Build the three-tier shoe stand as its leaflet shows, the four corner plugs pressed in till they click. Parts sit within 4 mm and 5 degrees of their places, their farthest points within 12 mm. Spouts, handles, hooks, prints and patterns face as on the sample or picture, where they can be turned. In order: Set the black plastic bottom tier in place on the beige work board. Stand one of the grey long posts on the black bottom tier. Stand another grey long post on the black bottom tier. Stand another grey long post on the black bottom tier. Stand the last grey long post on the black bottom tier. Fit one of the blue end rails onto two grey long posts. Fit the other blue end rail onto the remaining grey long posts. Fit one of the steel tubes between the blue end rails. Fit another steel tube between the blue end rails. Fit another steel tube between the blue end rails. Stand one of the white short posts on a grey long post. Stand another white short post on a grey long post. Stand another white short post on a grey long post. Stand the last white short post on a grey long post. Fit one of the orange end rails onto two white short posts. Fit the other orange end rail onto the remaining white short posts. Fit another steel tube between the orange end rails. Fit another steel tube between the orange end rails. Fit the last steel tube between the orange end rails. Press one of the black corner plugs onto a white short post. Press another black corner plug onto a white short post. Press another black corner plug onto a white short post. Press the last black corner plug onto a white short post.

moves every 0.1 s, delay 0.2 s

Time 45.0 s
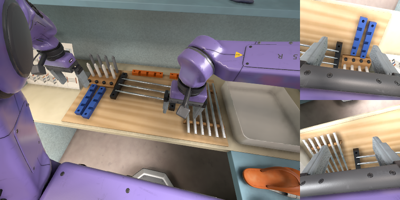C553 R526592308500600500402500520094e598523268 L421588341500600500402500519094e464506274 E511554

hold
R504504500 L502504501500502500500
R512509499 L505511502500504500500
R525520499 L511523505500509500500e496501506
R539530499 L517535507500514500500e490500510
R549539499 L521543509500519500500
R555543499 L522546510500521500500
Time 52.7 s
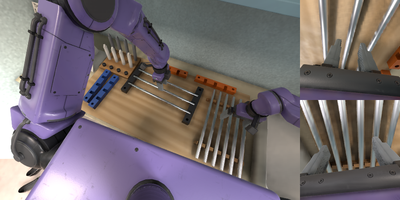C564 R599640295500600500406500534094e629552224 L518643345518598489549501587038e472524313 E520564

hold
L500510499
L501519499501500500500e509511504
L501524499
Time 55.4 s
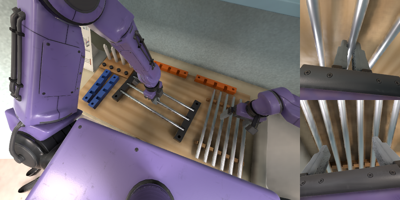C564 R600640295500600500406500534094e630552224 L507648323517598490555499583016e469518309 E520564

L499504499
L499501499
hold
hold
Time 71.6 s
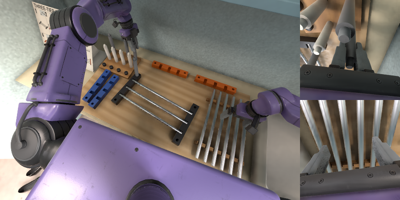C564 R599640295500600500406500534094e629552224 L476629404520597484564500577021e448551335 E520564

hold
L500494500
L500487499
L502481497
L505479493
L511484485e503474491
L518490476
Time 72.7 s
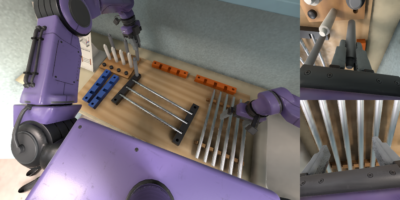C564 R600640295500600500406500534094e629552224 L483622395520597484563500577021e449535328 E520564

L533497435499497500500
L531496434499497500500
L531493434499497500500e512466465
L530491433e512468464
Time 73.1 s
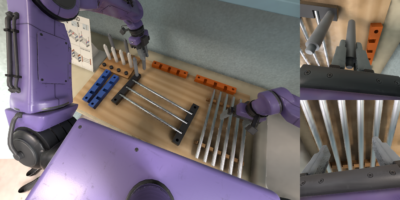C564 R599640295500600500406500534094e629552224 L493622377520597485561500579021e451525321 E520564

L529490433e512471463
L528489433
L527488433499501500500
L526487433499503500500
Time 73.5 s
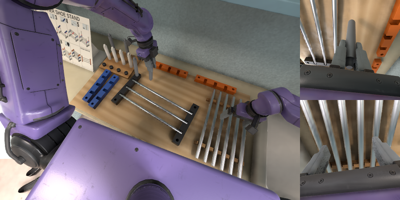C564 R599640295500600500406500534094e629552224 L503619355521597485559500581021e455513309 E520564

L526487433499505500500
L525487432500507500500
L525487432499509500500e504485465
L525487431499510499500
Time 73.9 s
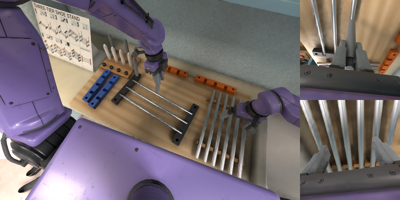C564 R599640295500600500406500534094e629552224 L513615330520597485561500579021e457505294 E520564

L524489431499512499500e498491477
L524490430499512500500e493495489
L524493430499512500500e492499500
L524495431499511500500e496502507
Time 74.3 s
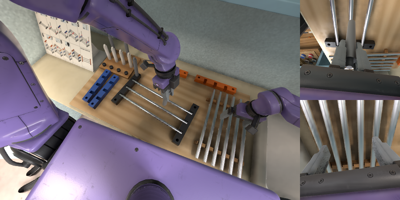C564 R599640295500600500406500534094e629552224 L520612311518597483568500573021e458502286 E520564

L524501433499510499500e505505512
L523507436499509499500e514507513
L519517446499507499500e523509510
L515523458499506499500e528510505
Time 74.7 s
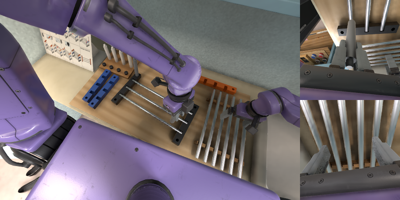C564 R600640295500600500406500534094e629552224 L527610288515597481577500564021e457501286 E520564

L510525474
L506521486
L503514495
hold
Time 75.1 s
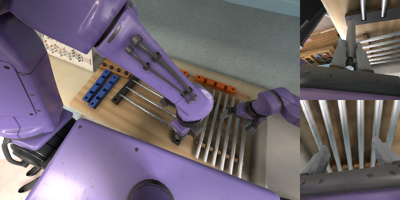C564 R599640295500600500406500534094e629552224 L532618273514597480582500558021e467505288 E520564

hold
hold
hold
L500500500
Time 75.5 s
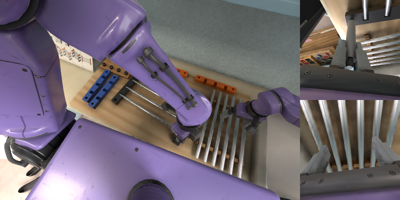C564 R600640295500600500406500534094e629552224 L533621272515597479582500558021e468506288 E520564

L500502500
L500504500
L500505499
L500506499
L499506500
L499506500
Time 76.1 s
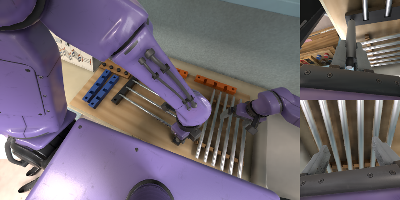C564 R599640295500600500406500534094e629552224 L533622272515597479582500558021e469506288 E520564

L499508500
L499509500
L500509500
L500510500
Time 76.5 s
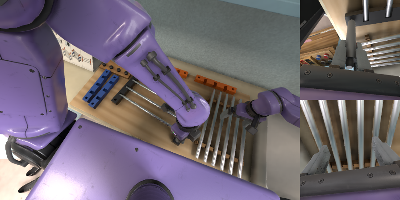C564 R600640295500600500406500534094e630552224 L533623272515597479582500558021e470506289 E520564

L499511500
L499512500
L499512500
hold
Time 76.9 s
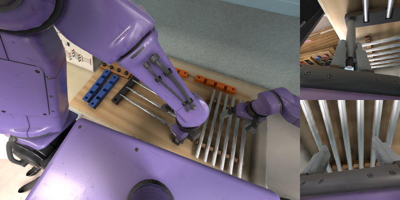C564 R600640295500600500406500534094e630552224 L533625272515597479582500557021e472507289 E520564

L499509500
L499507500
L500505500
L500503500
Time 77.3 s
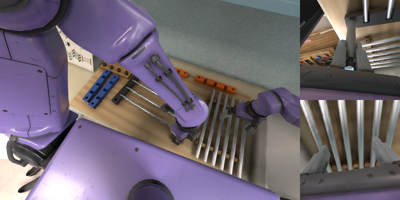C564 R600640295500600500406500534094e630552224 L533625272515597479582500558021e472507290 E520564

L500501500500500500500
L500500500
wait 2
L500500500500500500517
hold
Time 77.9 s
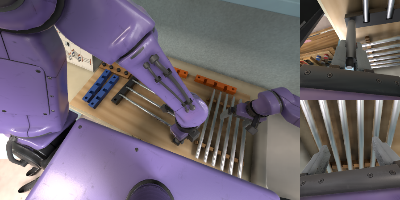C564 R599640295500600500406500534094e629552224 L533625272515597479582500558021e471507289 E520564

hold
hold
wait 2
L499492502
L497482504
